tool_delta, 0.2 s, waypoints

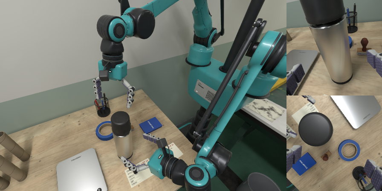R -108 359 379, -8 98 -15, -94 -2 34, 116. L -32 509 282, -73 35 59, 63 0 77, 116. Camera 645, 1 65 76, 100 -1 0

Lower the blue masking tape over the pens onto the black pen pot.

R465536512497512513500 L508490467488501504500
